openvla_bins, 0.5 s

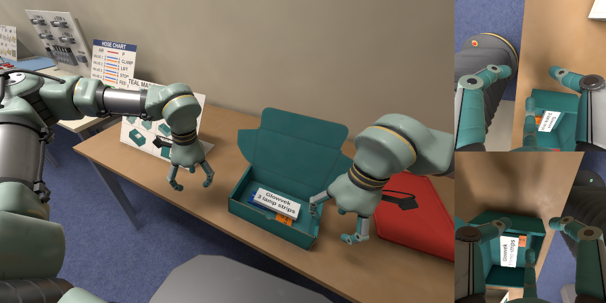R 263 167 452, 0 76 65, -77 42 -49, 65, tips 0 -41 147, 35 20 146, -36 20 146. L -103 83 552, 0 77 64, -18 -63 75, 66, tips 0 41 146, 36 -21 147, -35 -20 147. Base. Head 20 40. Camera 1349, 0 -76 -65

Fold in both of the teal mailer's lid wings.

136 96 122 146 127 134 118 128 128 128 128 128 128 128 128 128 155 101 124 134 147 126 119 128 128 128 128 128 128 128 128 128 128 128 128 128 128
